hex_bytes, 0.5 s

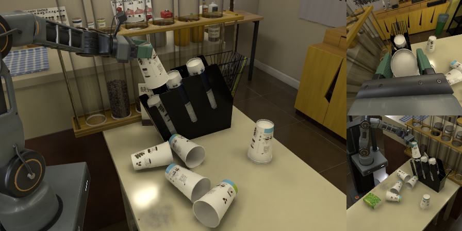R -102 304 893, 91 24 34, 35 0 -94, 55. Base. Camera 1567, -2 54 84, 100 3 0

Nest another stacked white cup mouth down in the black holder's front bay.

6376F56EA88C87F7DF6FD800800800
